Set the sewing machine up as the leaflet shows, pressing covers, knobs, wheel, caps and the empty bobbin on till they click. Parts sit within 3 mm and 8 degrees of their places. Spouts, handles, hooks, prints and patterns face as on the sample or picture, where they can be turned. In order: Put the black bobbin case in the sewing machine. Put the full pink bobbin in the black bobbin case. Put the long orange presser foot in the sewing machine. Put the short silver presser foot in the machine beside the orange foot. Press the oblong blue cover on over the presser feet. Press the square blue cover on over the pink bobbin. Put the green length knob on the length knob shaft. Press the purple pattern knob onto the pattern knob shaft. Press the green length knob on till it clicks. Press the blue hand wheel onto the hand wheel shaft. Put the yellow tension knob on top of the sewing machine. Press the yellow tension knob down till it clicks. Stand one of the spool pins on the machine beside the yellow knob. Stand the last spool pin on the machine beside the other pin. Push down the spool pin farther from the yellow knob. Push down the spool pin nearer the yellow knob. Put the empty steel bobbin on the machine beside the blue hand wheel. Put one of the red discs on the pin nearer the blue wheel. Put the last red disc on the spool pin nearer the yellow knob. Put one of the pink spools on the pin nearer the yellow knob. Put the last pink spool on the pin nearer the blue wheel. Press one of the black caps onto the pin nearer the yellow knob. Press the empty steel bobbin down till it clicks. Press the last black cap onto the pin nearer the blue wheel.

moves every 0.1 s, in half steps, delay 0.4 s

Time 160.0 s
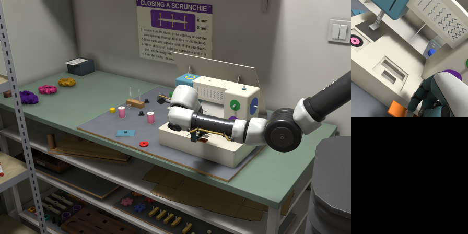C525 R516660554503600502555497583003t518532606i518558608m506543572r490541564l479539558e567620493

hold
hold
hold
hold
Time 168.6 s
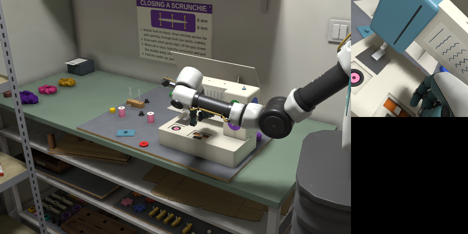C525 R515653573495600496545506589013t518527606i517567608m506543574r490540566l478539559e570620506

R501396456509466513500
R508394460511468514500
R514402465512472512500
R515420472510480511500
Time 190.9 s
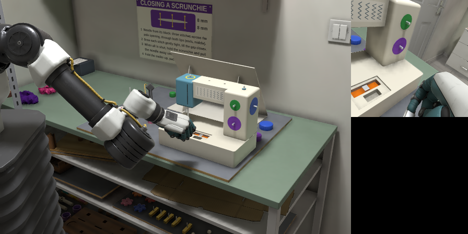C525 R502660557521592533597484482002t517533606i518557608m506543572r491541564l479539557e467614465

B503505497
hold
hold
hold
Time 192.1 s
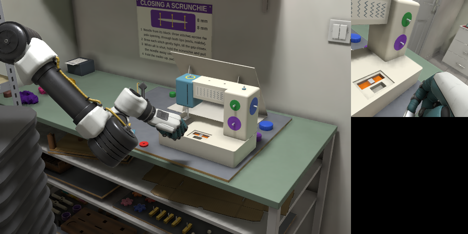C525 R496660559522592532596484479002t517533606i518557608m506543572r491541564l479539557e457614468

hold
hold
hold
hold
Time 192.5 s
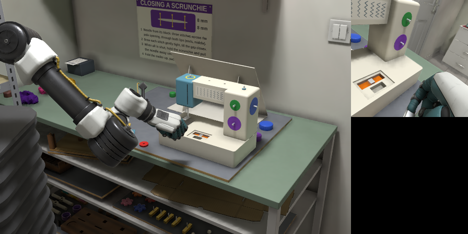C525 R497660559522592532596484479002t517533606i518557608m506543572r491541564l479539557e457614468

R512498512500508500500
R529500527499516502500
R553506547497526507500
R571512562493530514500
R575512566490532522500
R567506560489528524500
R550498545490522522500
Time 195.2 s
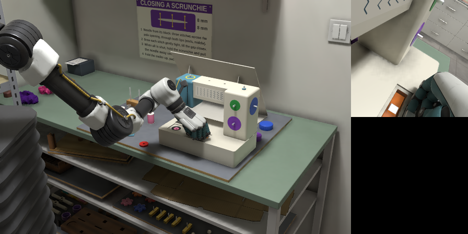C525 R517671575510598518585501447003t517532606i518558608m506543572r491541564l479539557e450623508

hold
Rt500501500m500500501
Rt500501500
hold
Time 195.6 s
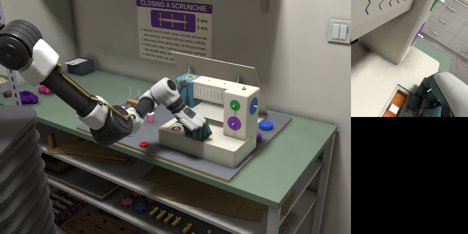C525 R517671575510598518585501447012t517527607i518565608m506543573r491541565l479539558e450623508

hold
hold
hold
hold
hold
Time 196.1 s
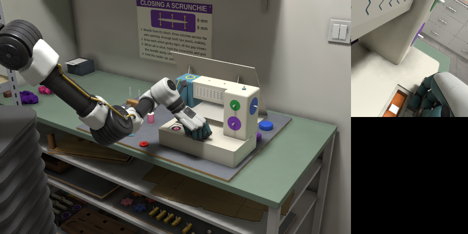C525 R517671575510598518585501447010t517528606i517565608m506543574r491541566l479539559e450623508

hold
hold
hold
hold
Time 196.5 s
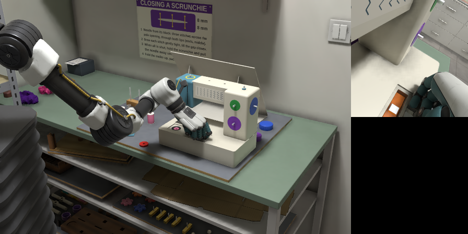C525 R517671575510598518585501447010t517529606i517565608m506543574r491541566l479539559e450623508

hold
hold
hold
hold
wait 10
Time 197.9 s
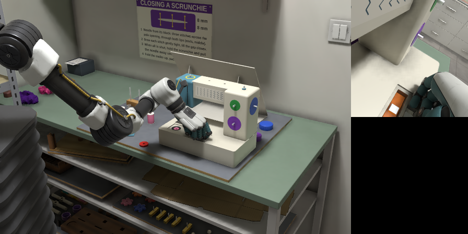C525 R517671575510598517585501447010t517529606i517565608m506543574r491541566l479539559e450623508

hold
hold
hold
hold
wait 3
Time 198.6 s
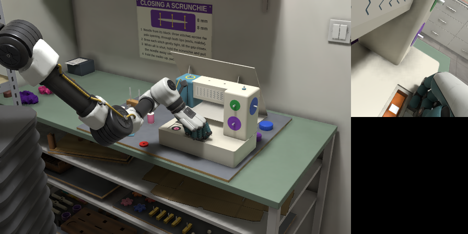C525 R517671575510598518585501447010t517529606i517565608m506543574r491541566l479539559e450623508

hold
hold
hold
Ri500500501
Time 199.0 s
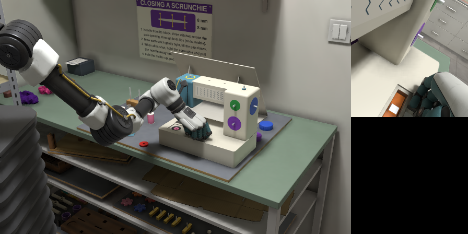C525 R517671575510598518585501447010t517529606i517565608m506543574r491541566l479539559e450623508

hold
hold
hold
hold
R498476499i500500499
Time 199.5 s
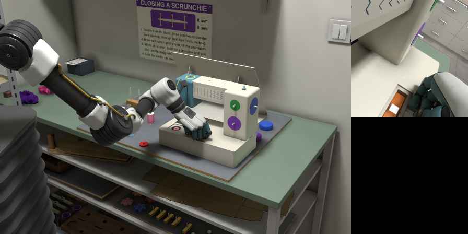C525 R517671575510598518585501447010t517529606i517565608m506543574r491541566l479539559e450623508

R496458500500498500500t500498500i500503499
R483448508498490499500
R467456518495482502500
R450464527493472501500
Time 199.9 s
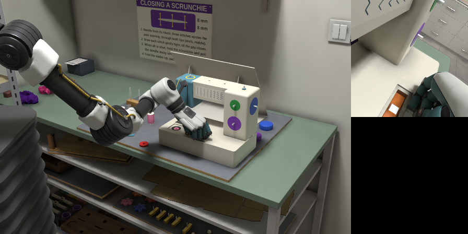C525 R517671575510598517585501447010t517529606i518565608m506543574r491541566l479539559e450623508

R437472535490464502500
R431482538491458500500
R430486540491456500500
R430492542492456498500
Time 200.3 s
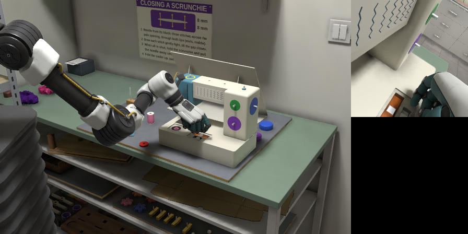C525 R514663576509598517588500452013t517527606i517568608m506543574r491541566l479539559e452622507

R431496543492456498500
R433504544495456497500
R434508546495456497500
R431516547495456497500
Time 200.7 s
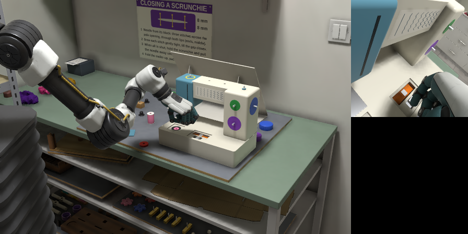C525 R502660583505599513597498476014t518527606i517568608m506543574r491541566l479539559e447626508

R430518551495456497500
R427522552496456498500
R425522551496456500500
R423522548496456500500
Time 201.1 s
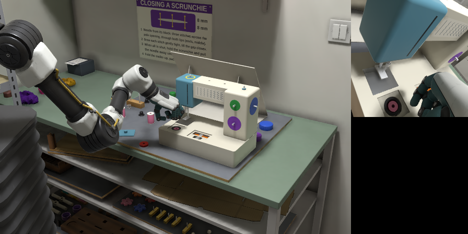C525 R490661591503600509600496505014t518527606i517568608m506543574r491541566l479539559e438630510

R421520547496456500500
R422516545497456501500
R420512544496456503500
R421510541497458501500
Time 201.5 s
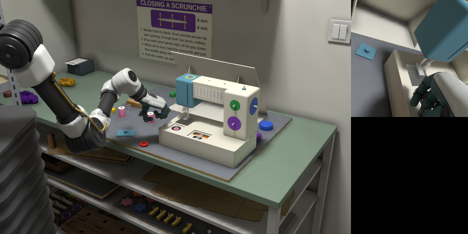C525 R476665601502600506594496533014t518527606i517568608m506543574r491541566l479539559e428633514

R421508541497456501500
R425508538497458501500
R429506538497460501500
R444506529498468499500
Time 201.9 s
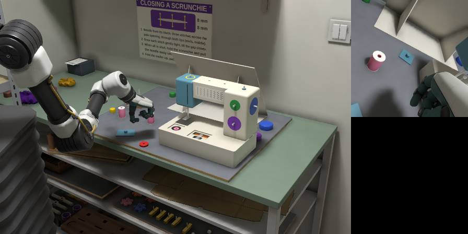C525 R462669610500600503581498559014t518527606i517568608m506543574r491541566l479539559e419635518

R459504521498476499500
R480500510500486500500
R489498504500494500500
hold
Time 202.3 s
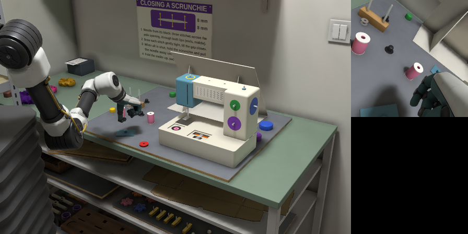C525 R448671618499600501562500579014t518527606i517568608m506543574r491541566l479539559e411635522

hold
hold
hold
hold
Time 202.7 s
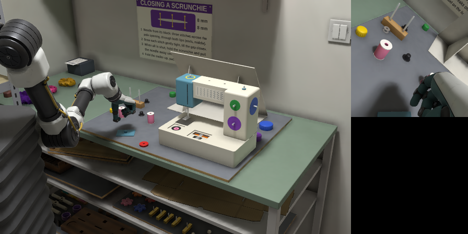C525 R442672621500600500552500585014t518527606i517568608m506543574r491541566l479539559e409635523

hold
hold
hold
hold
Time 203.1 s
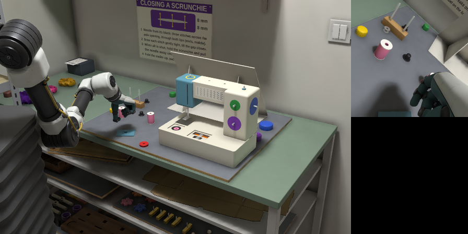C525 R442672621500600500552500585014t518527606i517568608m506543574r491541566l479539559e408635524

hold
hold
hold
hold
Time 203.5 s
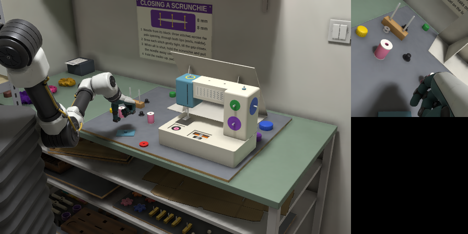C525 R442672621499600500552500585014t518527606i517568608m506543574r491541566l479539559e408635523

hold
hold
hold
hold
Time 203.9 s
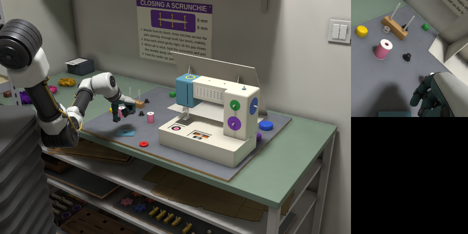C525 R442672621500600500552500585014t518527606i517568608m506543574r491541566l479539559e408635523

hold
hold
hold
hold
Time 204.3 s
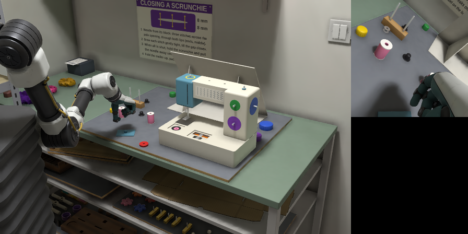C525 R442672621500600500552500585014t518527606i517568608m506543574r491541566l479539559e408635523

hold
hold
hold
hold
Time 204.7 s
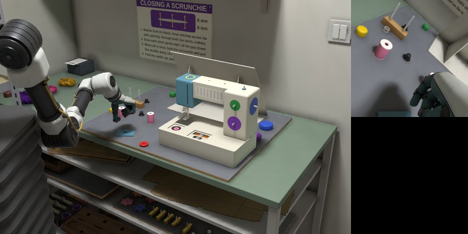C525 R442672621500600500552500585014t518527606i517568608m506543574r491541566l479539559e408635523

hold
hold
hold
hold
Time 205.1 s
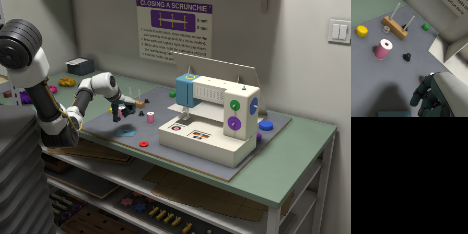C525 R442672621500600500552500585014t518527606i517568608m506543574r491541566l479539559e408635523

hold
hold
hold
hold
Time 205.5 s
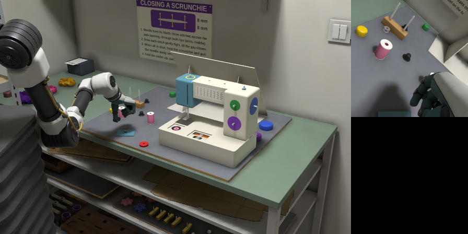C525 R442672621500600500552500585014t518527606i517568608m506543574r491541566l479539559e408635523

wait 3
R504512495
R508526493
R512542488
R511544490501498498500
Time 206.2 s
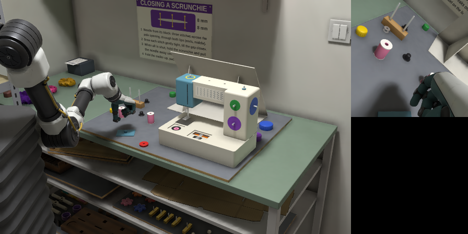C525 R442672621500600500552500585014t518527606i517568608m506543574r491541566l479539559e408635523

R509542491
R505532494
R502524496
R499522497
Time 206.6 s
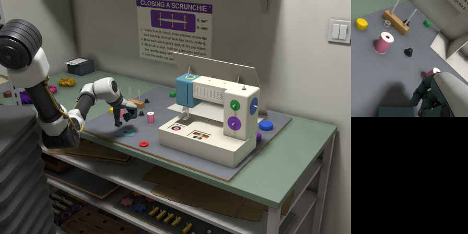C525 R444678619499600500552500585014t518527606i517568608m506543574r491541566l479539559e409635522

R498514499
hold
hold
Rt500505500i500495500
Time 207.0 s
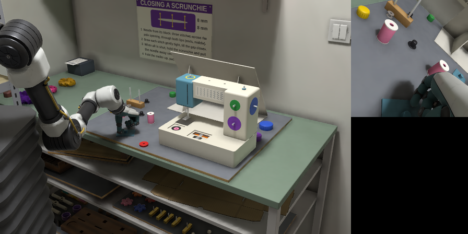C525 R446684619500600500551500586014t518527606i517568608m506543574r491541566l479539559e410636521

hold
Ri500495500
Ri501495500
Ri501495500
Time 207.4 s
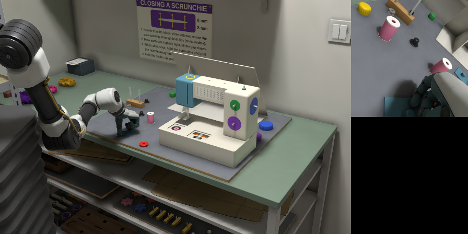C525 R445686619500600500552500586012t517528606i517567608m506543574r491541566l479539559e410636521

Rt500501500i501495500
Rt500503500i500495500
Rt500501500i499500500
Rt500500499i500500499m500500499
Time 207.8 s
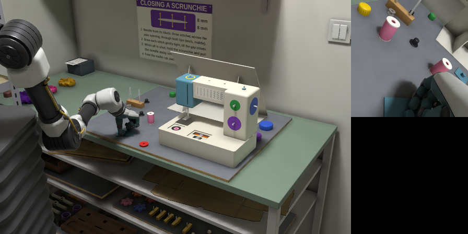C525 R445686619500600500552500586005t518532606i518561608m506543574r491541566l479539559e410636521

Rm500500498r499500499l500500499
R498494499t500501499i500498499r499500498
R498482499t500501500m500500498l500500498
R497466501
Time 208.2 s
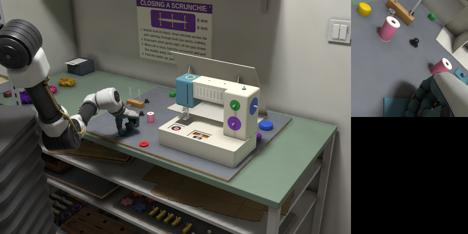C525 R445686619500600500552500586003t517532607i518559608m506543574r491541566l479539559e410636521

R495454502
R489446504
R485444504
R484446506
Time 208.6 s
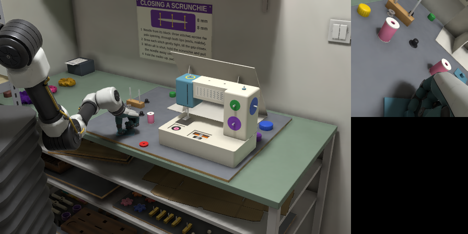C525 R445684619500600500552500586003t517533606i518558608m507543572r490541564l479540558e410636521

R489464506
hold
hold
hold
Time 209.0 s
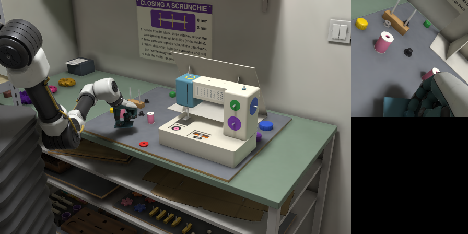C525 R444675620500600500552500586003t517533606i518558608m507543571r490541564l479539557e410635522

R497496496
hold
hold
R498496499
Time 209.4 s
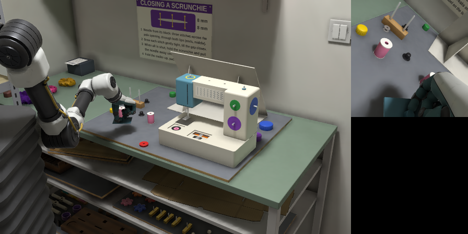C525 R443672620500600500552500586003t517533606i518558608m507543571r490541564l479539557e409635523

hold
hold
hold
hold
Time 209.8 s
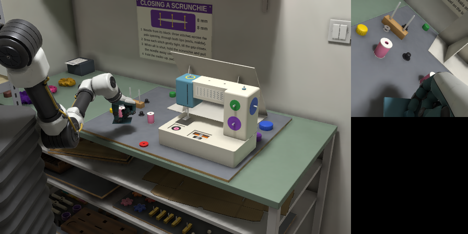C525 R443672620500600500552500586003t517533606i518558608m507543571r490541564l479539557e409635523

hold
hold
hold
hold
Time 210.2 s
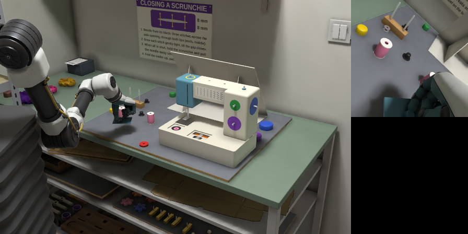C525 R443672620500600500552500586003t517533606i518558608m507543571r490541564l479539557e409635523

hold
hold
hold
hold
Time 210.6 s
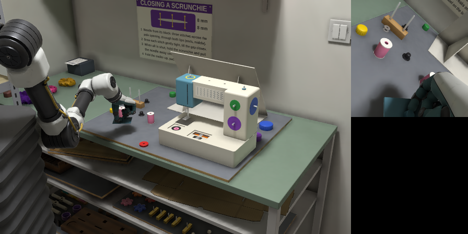C525 R443672620500600500552500586003t517533606i518558608m507543571r490541564l479539557e409635523

R509486486501504498500
R522472471499506497500
R543458450496510494500
R560454438494512493500
R580466433495516497500
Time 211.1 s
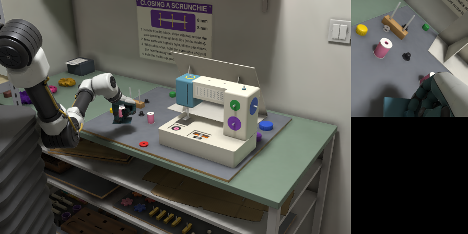C525 R443672620500600500552500586003t517533606i518558608m507543571r490541564l479539557e409635523

R593480438496520505500
R602486437499524513500
R599478434501528516500
R585462427501530516500
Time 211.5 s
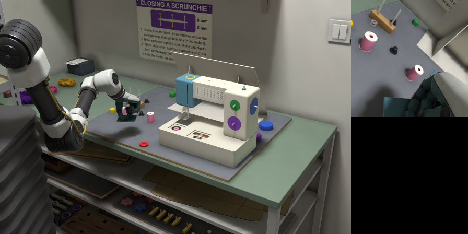C525 R450666612503600498556500583003t517533606i518558608m507543571r490541564l479539557e414636518

R570446420500532513500
R560438415497530507500
R561442416493530501500
R576466436493526497500
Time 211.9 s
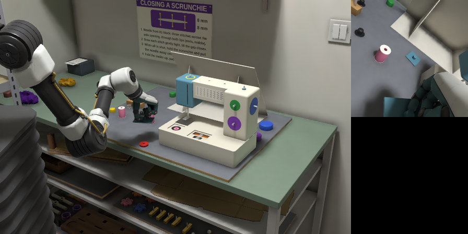C525 R468663600497600497568504573003t517533606i518558608m507543571r490541564l479539557e434633508

R596492461496524494500
R609516480500520491500
R611528490502516490500
R608536491504512491500
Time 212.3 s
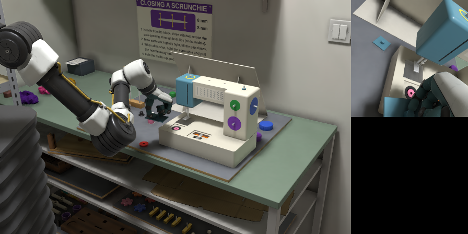C525 R481653585490600497581509558003t517533606i518558608m507543571r490541564l479539557e456620493

R598536488504510491500
R578530488504506491500
R555524490503504493500
R529512494
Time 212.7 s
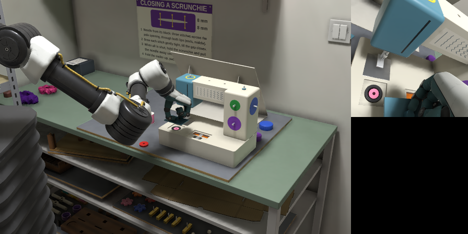C525 R501655579494600497588506547003t517533606i518558608m507543571r490541564l479539557e465610489

hold
hold
hold
R497498501
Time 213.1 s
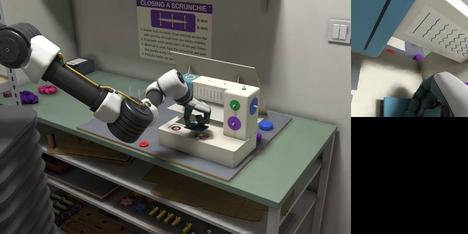C525 R517661577499600500591501542003t517533606i518558608m507543571r490541564l479539557e466610490

hold
hold
hold
hold
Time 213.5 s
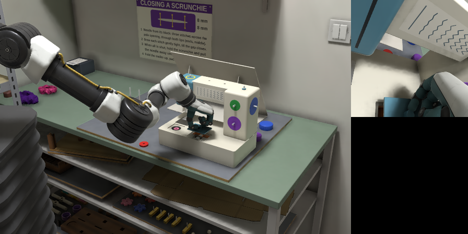C525 R519662577500600500591500542003t517533606i518558608m507543571r490541564l479539557e466610490

R497512501
R496528503
R496536503
R497532501
R498528499
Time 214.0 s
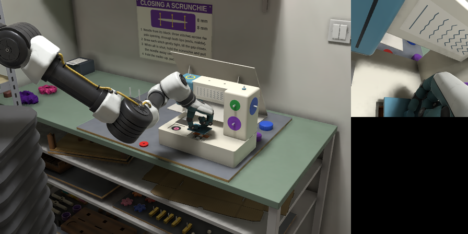C525 R519662577500600500591500542003t517533606i518558608m507543571r490541564l479539557e466610490

R498528499
R496530500
R496538498
R498538499499500502500
